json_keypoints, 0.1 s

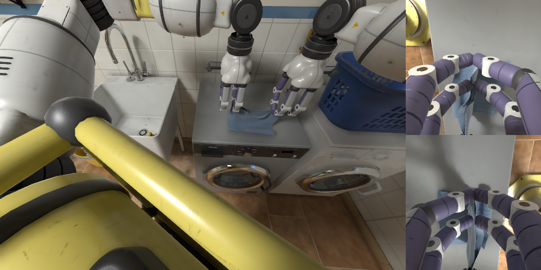R 747 3 982, 1 0 -100, -87 -50 -1, 0, tips 29 -8 235, 29 10 235, -29 13 235, -29 -12 235. L 637 224 981, 0 0 -100, 86 50 0, 0, tips 29 8 235, 29 -10 235, -29 -13 236, -29 12 236. Camera 135 42 1402, 52 34 -78, 55 -84 0
{"right": {"points": [746.0, 2.5, 1102.4, 755.5, 7.7, 982.4, 738.1, -2.2, 982.3], "thumb": [29.1, -8.3, 234.7], "index": [29.5, 10.3, 235.4], "middle": [-29.5, 13.2, 235.3], "ring": [-29.5, -11.7, 235.5]}, "left": {"points": [636.2, 223.8, 1101.2, 645.3, 229.1, 981.2, 628.0, 219.0, 981.1], "thumb": [29.5, 8.3, 234.7], "index": [29.5, -10.3, 235.4], "middle": [-29.5, -13.1, 235.6], "ring": [-29.5, 11.8, 235.9]}}

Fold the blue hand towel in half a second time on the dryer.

{"right": {"points": [729.8, -7.3, 1125.4, 738.0, -2.2, 1005.3, 720.7, -12.2, 1005.4], "thumb": [29.1, 16.6, 221.5], "index": [29.5, -27.5, 214.6], "middle": [-29.5, -25.8, 215.2], "ring": [-29.5, 28.1, 214.3]}, "left": {"points": [621.7, 213.6, 1123.4, 630.1, 219.0, 1003.4, 612.5, 208.8, 1003.4], "thumb": [29.5, -17.5, 221.4], "index": [29.5, 27.6, 214.5], "middle": [-29.5, 27.1, 214.6], "ring": [-29.5, -28.8, 214.0]}}
